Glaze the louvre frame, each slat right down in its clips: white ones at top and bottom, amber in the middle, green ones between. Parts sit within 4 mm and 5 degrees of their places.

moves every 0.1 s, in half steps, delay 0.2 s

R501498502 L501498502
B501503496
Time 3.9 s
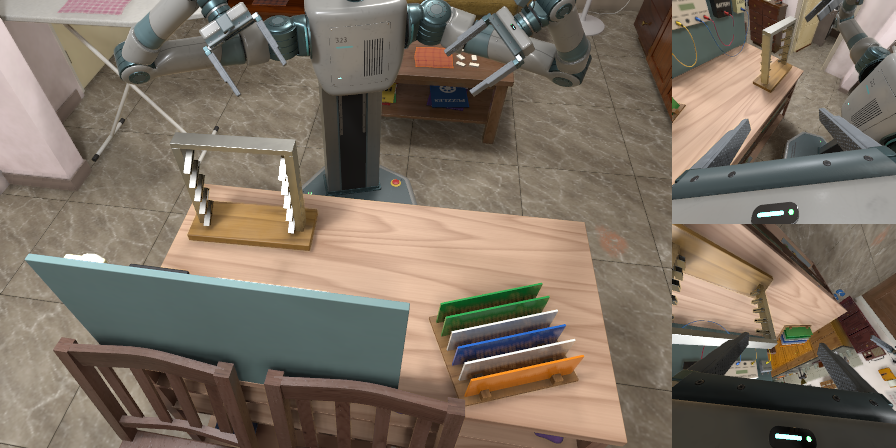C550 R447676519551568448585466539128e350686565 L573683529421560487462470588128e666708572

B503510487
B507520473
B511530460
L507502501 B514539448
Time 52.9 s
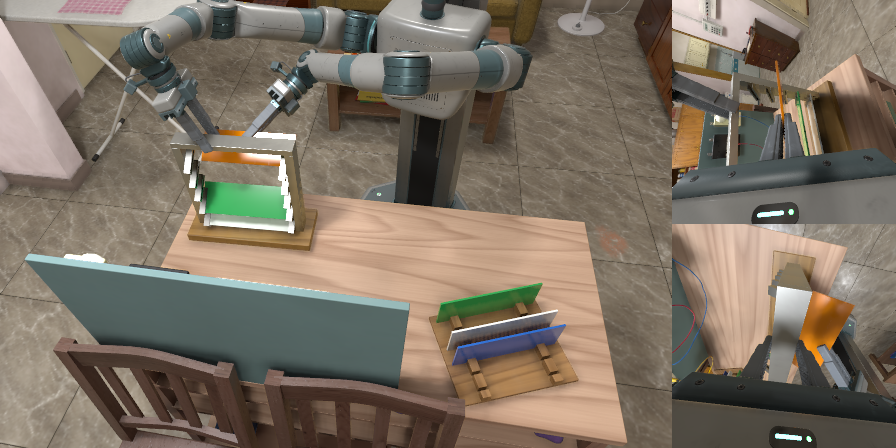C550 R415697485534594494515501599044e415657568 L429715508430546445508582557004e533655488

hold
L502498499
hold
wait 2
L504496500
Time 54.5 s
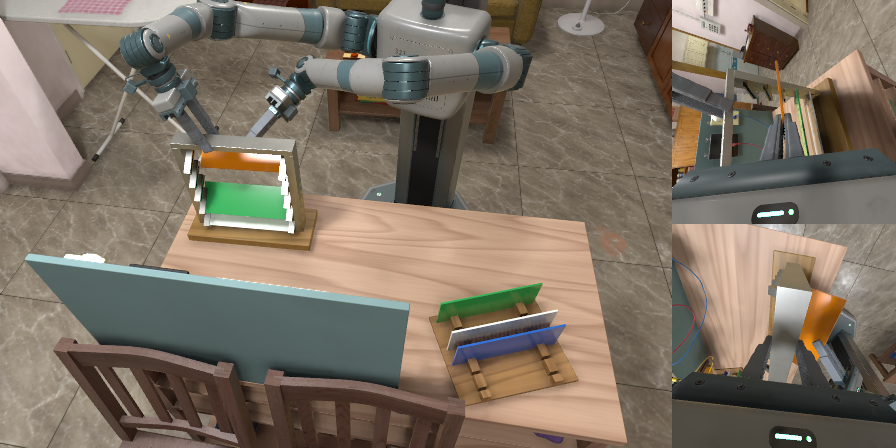C550 R415697485535594494515501599044e415657568 L429717505431546445509582557004e533657488

L497516473e505514487
L498516470
L497518469
L496522462
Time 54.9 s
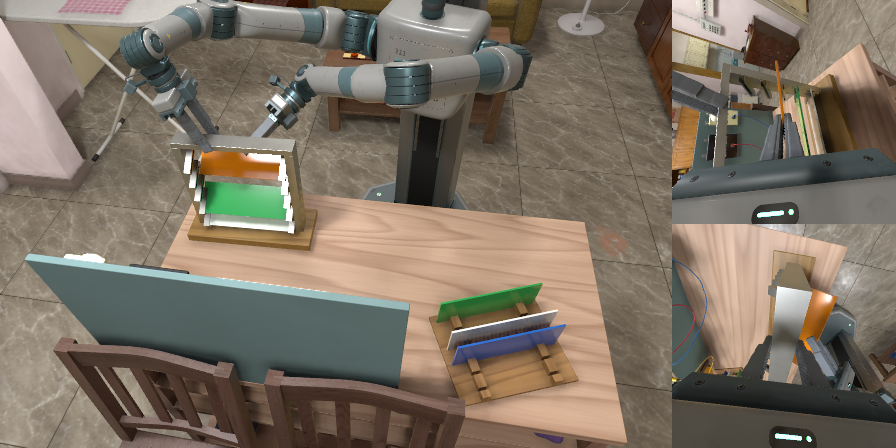C550 R415697485535594494515501599044e415657568 L428721501430545445509582556004e534659486

L494532448
L491538441
L490538439
L491538441
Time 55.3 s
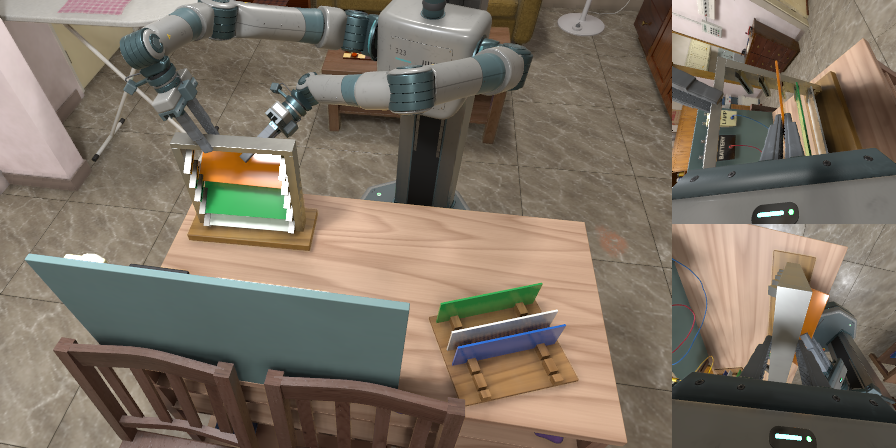C550 R415697485535594494515501599044e415657567 L428724497429544446509582556004e536661482

L491536441
L493534444
L494528452
L495524460
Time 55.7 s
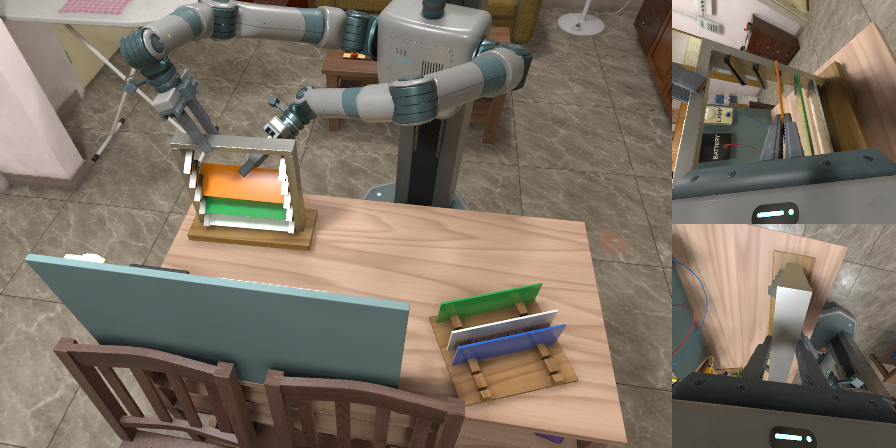C550 R415697485534594494515501599044e415657567 L427729489429545446509582556004e537666479

L497518469
L497510477e501504497
L499504487e499498503
L501498497e498494505
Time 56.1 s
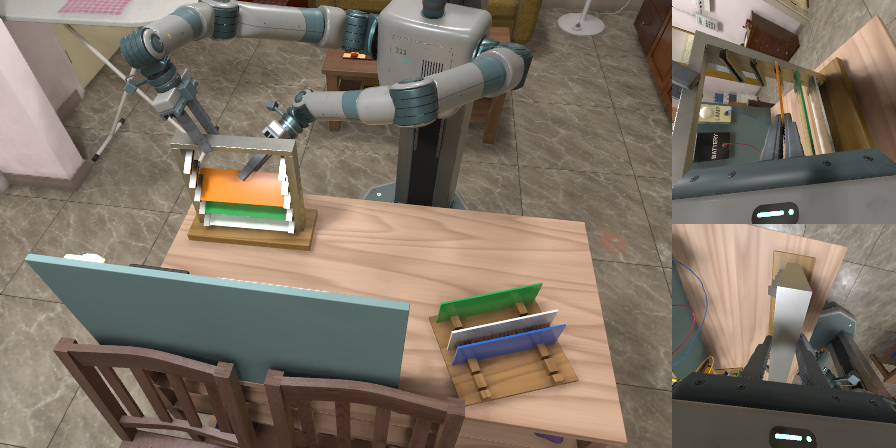C550 R415697485534594494515501599044e415657567 L426730487430545445509582556005e537667478

L502494504e496496506
L502490505e494496507
L503490507e494496507
Le494496507
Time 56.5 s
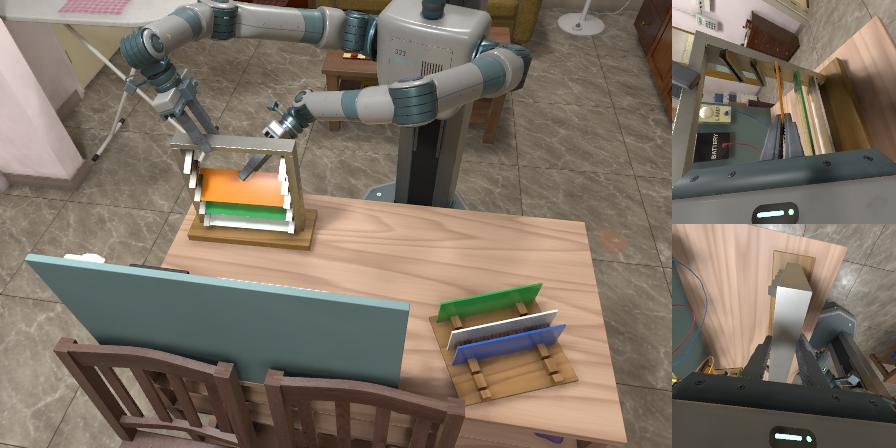C550 R415697485535594494515501599044e415657567 L426730487430545445509582556004e537666479

hold
hold
L502492505500498500523
hold
hold
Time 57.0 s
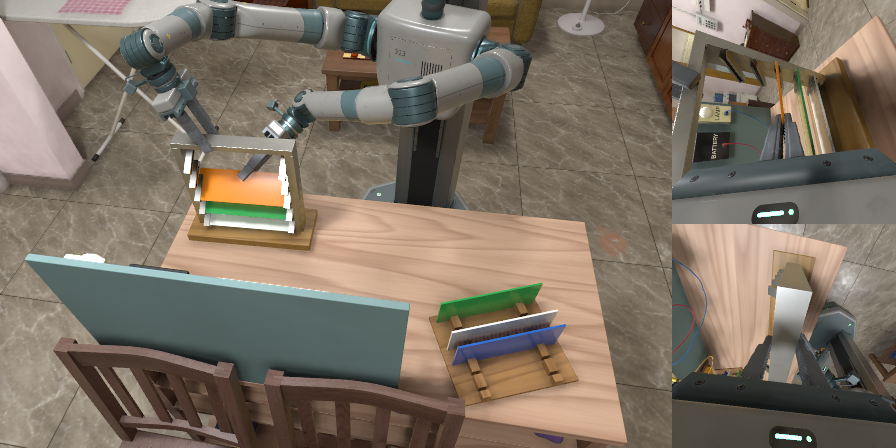C550 R415697485535594494515501599044e415657568 L426730487430545445509582556004e537666479

hold
L504494509
L505482526
L512470543
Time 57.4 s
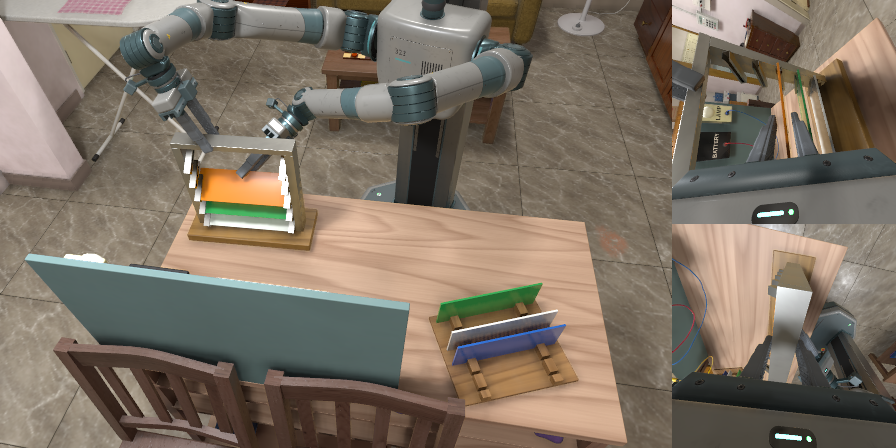C550 R415697485535594494515501599044e415657568 L426729488430545445508582557027e537665479

L524462553502500499500
L550466552506498499500
L581476539511496500500e529468483
L609490519514496498500e551472462
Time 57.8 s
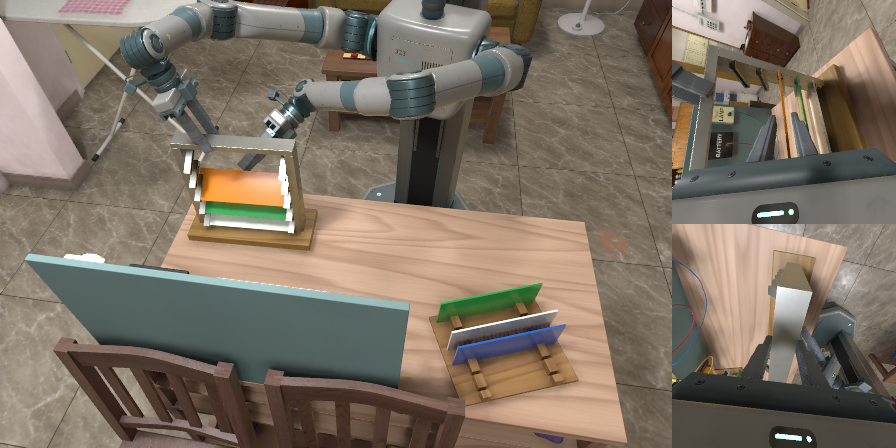C550 R415697485535594494515501599044e415657568 L428725494430545445508582557027e536662481

L625502501517494499500e567480444
L632510487519494498500e578492435
L633514474519492498500e586498429
L631514464521492497500e598504426
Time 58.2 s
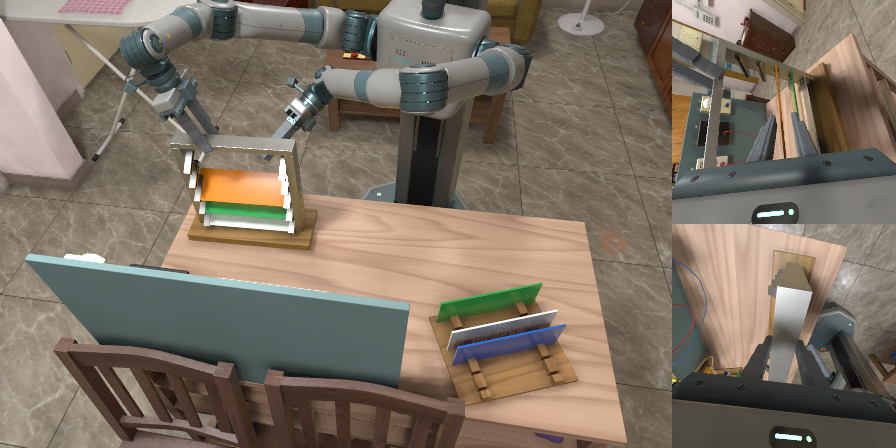C550 R415697485535594494515501599044e415657568 L445723499431550447508577563027e543657476

L626516455521492497500e609508425
L624514445521492497500e622510426
L621514437521492497500e635514429
L616514431523492497500e646516435
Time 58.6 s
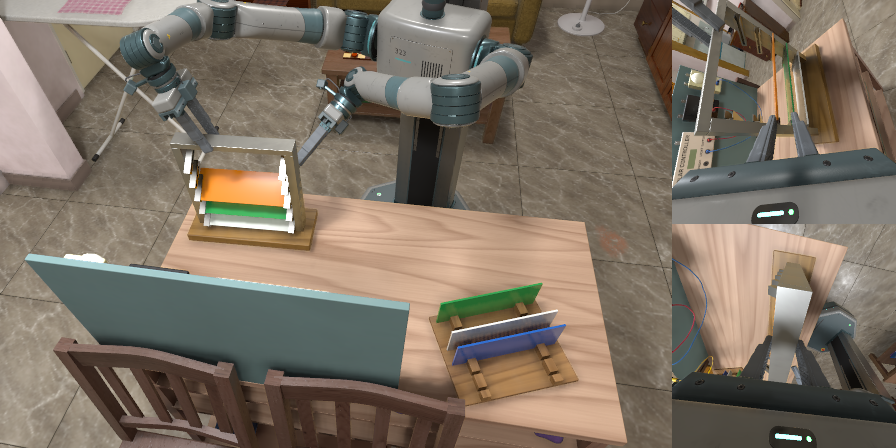C550 R415697485535594494515501599044e415657568 L467725494434556451505569572027e559657464

L612514426523492497500e656520442
L607512422523492497500e666522450
L606510418522490499500e671524461
L603512417522490499500e671522476
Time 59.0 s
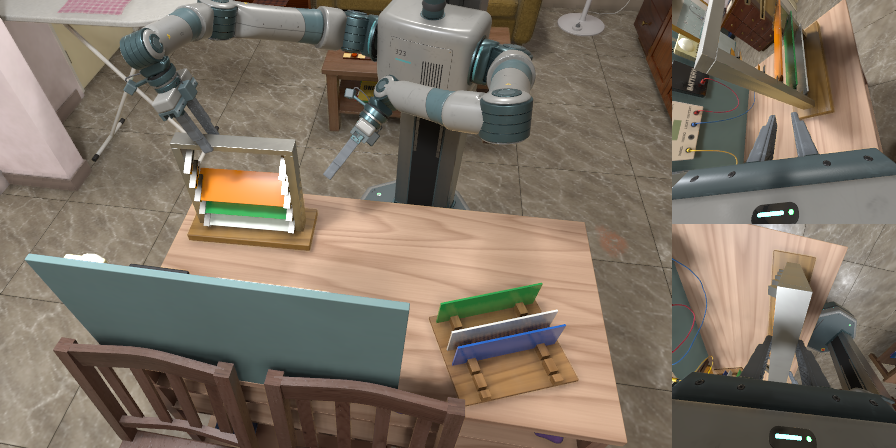C550 R415697485535594494515501599044e415657568 L487727482437563456503559580027e584659452

L600512416521492497500e671520490
L600512416521492497500e669524501
L600512416521492497500e661528512
L600514416522492499500e657526522
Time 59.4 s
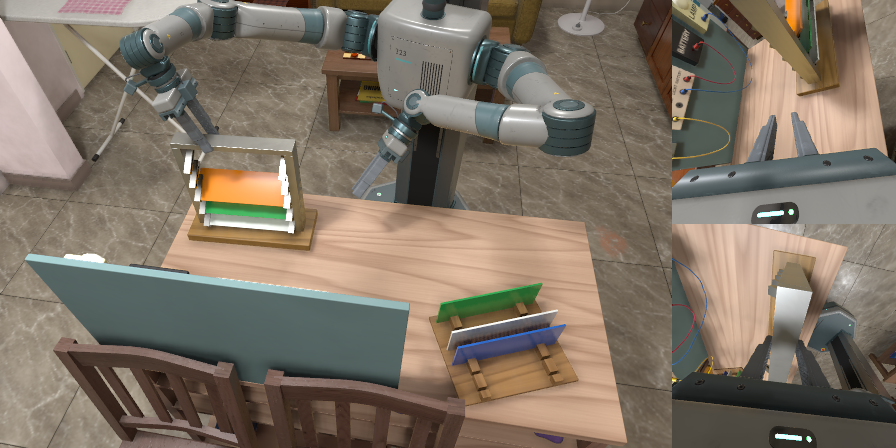C550 R415697485535594494515501599044e415657568 L506730467439569461499548588027e614663447

L599514417522492499500
L599512417520492500500
L599512417519492498500
L599512417519492498500e608528542
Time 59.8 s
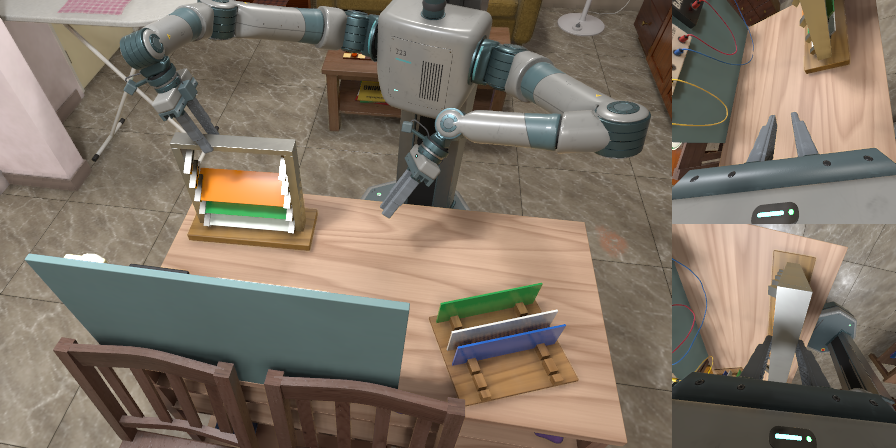C550 R415697485535594494515501599044e414657568 L523732452441574468495536593027e643667450

L600512416521492497500e593526542
L601512418521492497500e581526540
L599512418519492498500e569526537
L599512417519492498500e559526533
